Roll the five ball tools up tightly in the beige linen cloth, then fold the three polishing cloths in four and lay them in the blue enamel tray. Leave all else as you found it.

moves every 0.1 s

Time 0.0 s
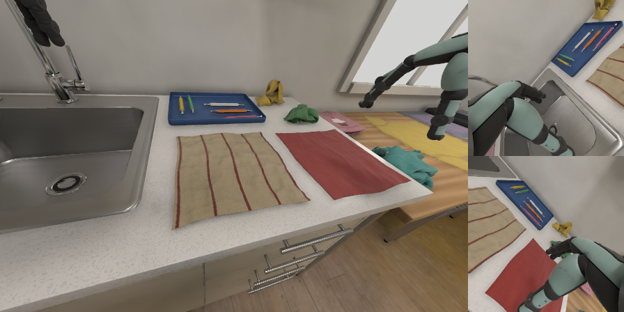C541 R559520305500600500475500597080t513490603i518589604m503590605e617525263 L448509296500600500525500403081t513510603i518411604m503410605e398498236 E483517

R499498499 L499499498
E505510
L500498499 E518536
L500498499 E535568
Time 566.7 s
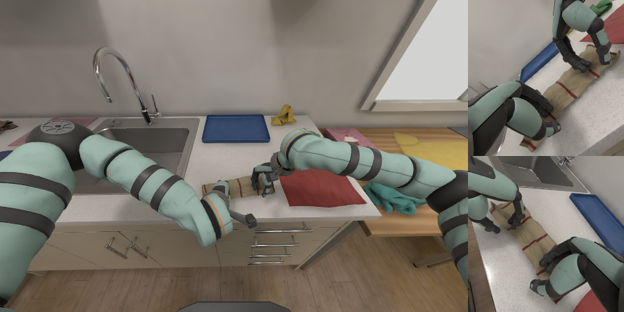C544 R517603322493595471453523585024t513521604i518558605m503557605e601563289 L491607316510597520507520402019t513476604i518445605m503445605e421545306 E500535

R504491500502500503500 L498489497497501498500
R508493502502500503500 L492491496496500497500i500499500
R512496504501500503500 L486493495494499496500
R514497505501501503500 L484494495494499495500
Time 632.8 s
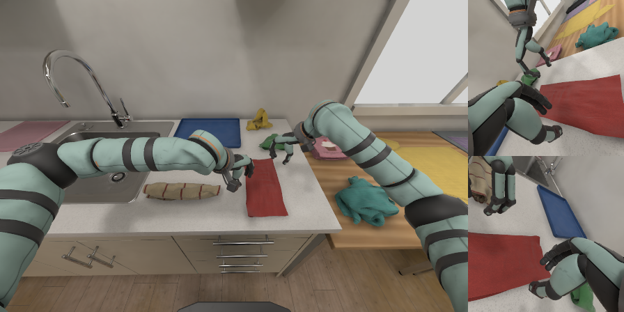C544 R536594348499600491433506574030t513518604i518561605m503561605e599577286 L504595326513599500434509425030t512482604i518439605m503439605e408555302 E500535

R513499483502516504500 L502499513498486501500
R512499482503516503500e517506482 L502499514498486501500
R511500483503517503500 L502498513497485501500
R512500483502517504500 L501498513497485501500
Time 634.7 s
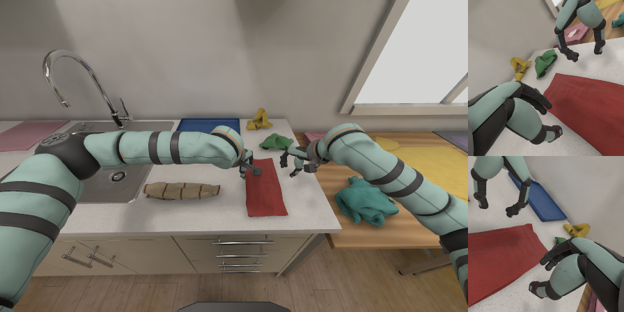C544 R541598338490600499463497593030t513518604i518561605m503561605e610580274 L507598336510600499463503407030t512482604i518439605m503439605e419552306 E500535

R488511500500499499500 L505511501501498501500
R488511499500498498500 L505511500500497501500
R487510499501498498500 L504511500500497501500
R488510499 L504511501501497501500
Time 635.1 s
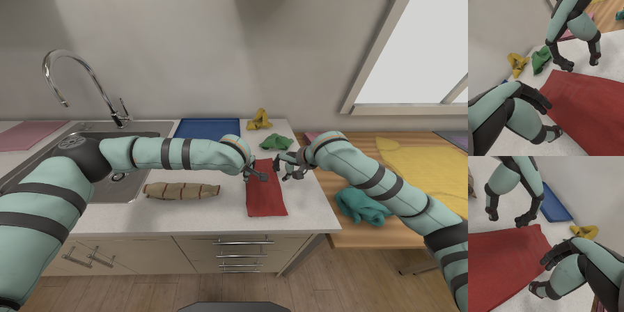C544 R536603338492600499461498592030t513518604i518561605m503561605e606584276 L509603336508600499466502406030t512482604i518439605m503439605e423555306 E500535

R489510499501499499500 L504510501501498501500
R493509499 L502508499
R497507499 L500507499
R499506499 L499507499
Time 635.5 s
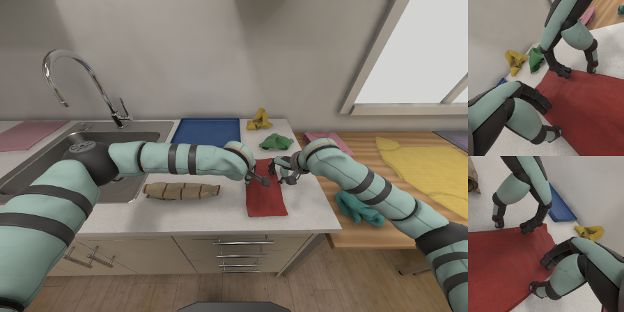C544 R533608338493600500460497592030t513518604i518561605m503561605e604587276 L510608337507600500468503405030t512482604i518439605m503439605e425558307 E500535

R500506499 L499506499
R499505499 L499505499
R499504499 L500504499
R499504499 L500503499
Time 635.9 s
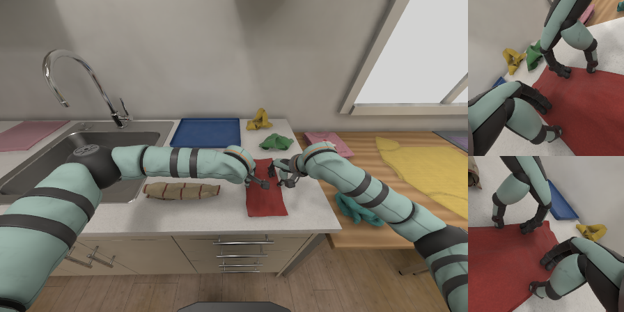C544 R533611338493600500460497592030t513518604i518561605m503561605e603589275 L510611337507600500468503405030t512482604i518439605m503439605e425560306 E500535

R499503499 L499503499
R499502499 L499502498
R499501499 L499501498
R500502499m500501500 L499501499
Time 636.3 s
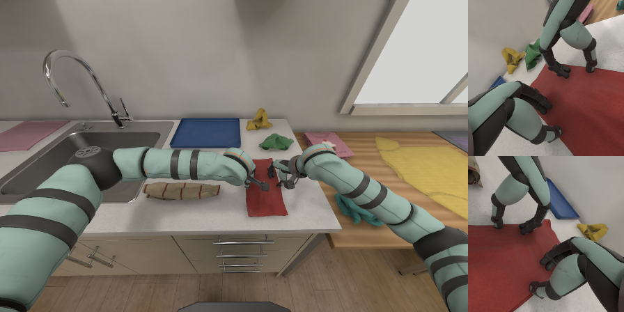C544 R533612338493600500460497592030t513518604i518561605m503561605e603589275 L510612337507600500468503405030t512482604i518439605m503439605e425561307 E500535

R500503499 L499501500
hold
Rt500499501m500500501 Lt501501501
Rt500501501i500498500m500498501 Lt500499500i500502500m500502500
Rt500504500i500497500m500499500 Lt501494499i500504499
Rt501513497i500491498m500496499 Lt501487497i500509498m500504499
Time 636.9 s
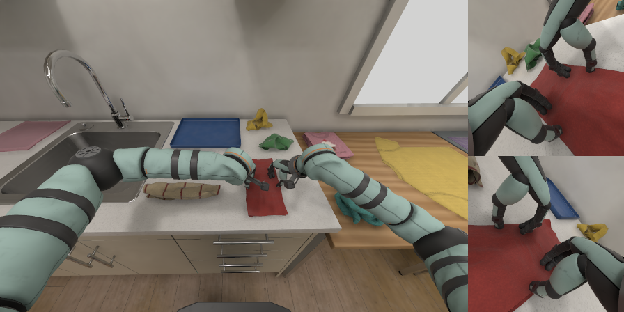C544 R533612339493600500460497592028t513519605i518559605m503560605e603590276 L510612337507600500468503405027t513480604i518441605m503440605e425561307 E500535

Rt501519495i500488497m500494498 Lt501483496i500510498m500506499
Rt501513497i500492498m500495499 Lt501489497
Rt500503499i500498500 Lt500497500i500502500
Rt500496501i500502501m500499501 L499500498t500502501
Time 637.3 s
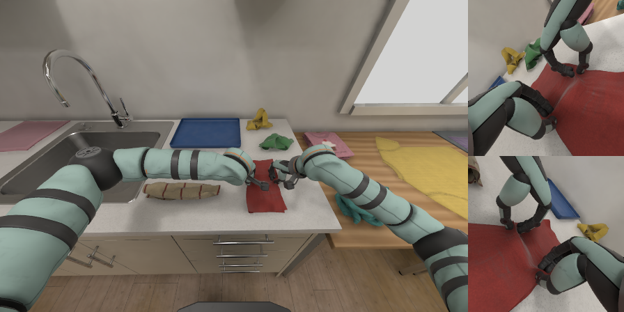C544 R533612338493600500460497592006t514534601i518549603m504556603e603590275 L510612337507600500468503405008t514468601i518449603m504445604e425561306 E500535

Rt499495502i500503501 Lt499504502i500499501m500501501
Rt499495502m500500502
Rt499495502i500503501 Lt499504502i500498501m500500501
Rt499494502 Lt499505502i500497501
Rt500497501m500501501 Lt499505502i500498501
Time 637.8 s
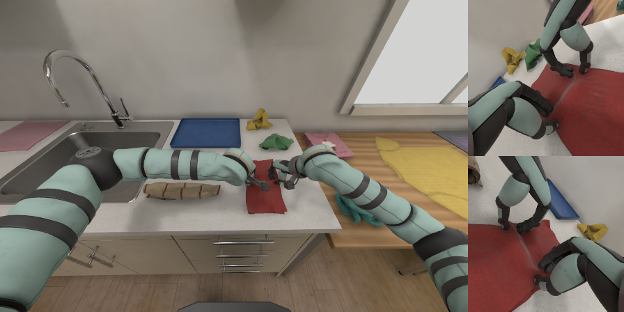C544 R533612339493600501460497592012t513529603i518553605m504555604e603590275 L510612337507600501468503405014t513472604i518447605m504445605e425561307 E500535

Rt500503500i500498500m500500501 Lt500505501m500501501
Rt500507499i500495499m500499500 Lt500505501
Rt500508498i500494499m500498500 Lt500502500i500502500m500502500
Rt501513495i499490497m500495499 Lt500497499i500503499m500501499
Rt501510496i499493497m500495499 Lt500492498i500505498m500502499
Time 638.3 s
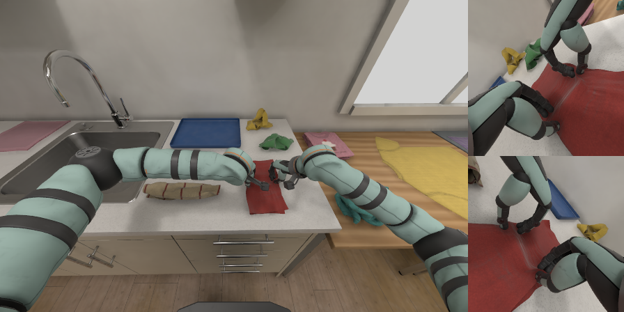C544 R533612339493600501460497592002t514536602i518548604m504554604e603590275 L510612337507600501468503405015t513474604i518447605m504446605e425561307 E500535

Rt501506498i500496499 Lt501488497i500507498m500503499
Rt501507497i500495498 Lt501485495i499508497m500505498
Rt501512495i500491497m500495499 Lt502479491i499513495m500508497
Rt502516493i499488496m500494499 Lt502479489i499515494m500508497
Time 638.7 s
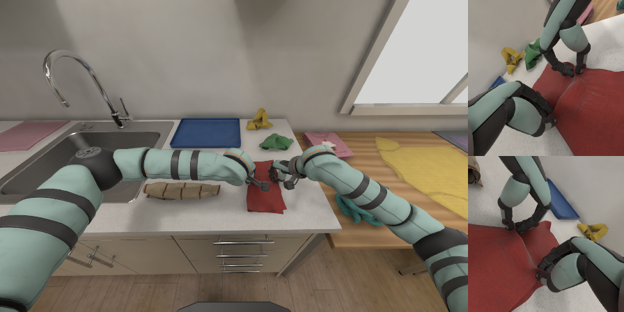C544 R533612338493600500460497592001t514536602i518548604m504552603e603590275 L510612337507600501468503405002t513465602i517451604m504449603e425561307 E500535

Rt502520490i499485494m500493498 Lt503478488i499516493
Rt503522488i499484492m500492497 Lm500507498
R500501499i499483492 Lt504478488i501517492m500507497
Rt503523488
